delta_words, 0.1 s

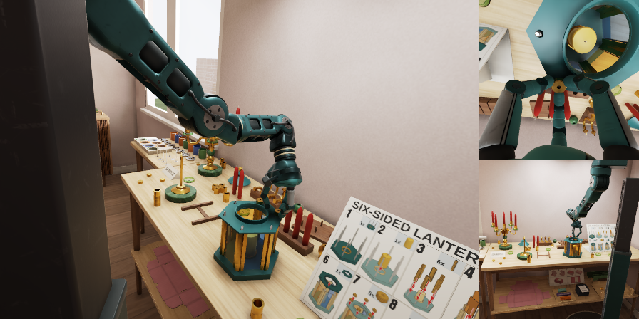R 151 371 651, 0 100 1, -34 -1 94, 19, tips 0 -18 152, 15 9 152, -15 9 151. Base. Camera 544, 3 33 95, 100 -9 0

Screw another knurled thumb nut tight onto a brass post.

R up 2 tipaway 2 cw 28 tipleft 1 close 15t500515493i483489490m516490491 B500500500
